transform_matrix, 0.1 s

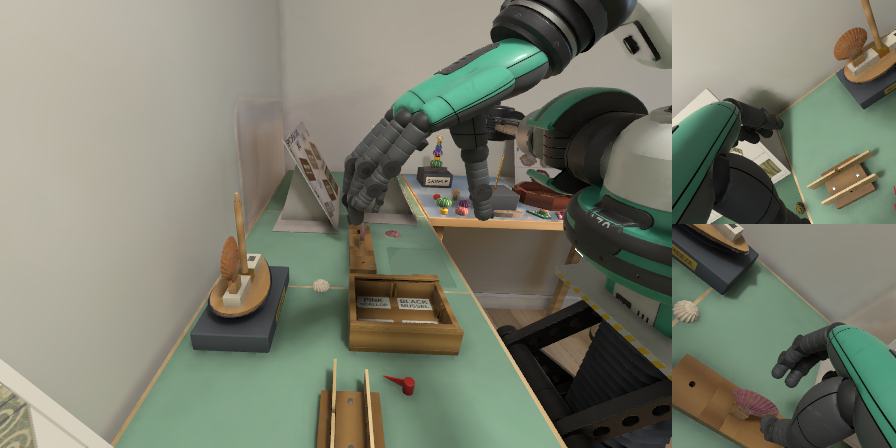R 454 -283 135, 0 0 -100, 100 5 0, 34, tips 15 22 125, 24 71 125, 6 71 125, -10 40 66, -22 39 59. L 438 150 303, 0 0 -100, -100 0 0, 96, tips 15 12 123, 21 -106 124, 4 -106 125, -13 -107 122, -28 -104 102. Camera 511 426 406, 2 -91 -41, -100 -3 3
right matrix: -0.051 0.999 -0.002 0.454 0.999 0.051 0.000 -0.283 0.000 -0.002 -1.000 0.135; gripper: 0.034; thumb: 0.015 0.022 0.125; index: 0.024 0.071 0.125; middle: 0.006 0.071 0.125; ring: -0.010 0.040 0.066; little: -0.022 0.039 0.059
left matrix: 0.001 -1.000 -0.001 0.438 -1.000 -0.001 -0.001 0.150 0.001 0.001 -1.000 0.303; gripper: 0.096; thumb: 0.015 0.012 0.123; index: 0.021 -0.106 0.124; middle: 0.004 -0.106 0.125; ring: -0.013 -0.107 0.122; little: -0.028 -0.104 0.102

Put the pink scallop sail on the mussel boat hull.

right matrix: -0.050 0.999 -0.004 0.454 0.999 0.050 0.000 -0.283 0.000 -0.004 -1.000 0.128; thumb: 0.015 0.022 0.124; index: 0.024 0.071 0.126; ring: -0.010 0.040 0.065; little: -0.021 0.039 0.059
left matrix: 0.000 -1.000 0.000 0.439 -1.000 0.000 0.000 0.149 0.000 0.000 -1.000 0.303
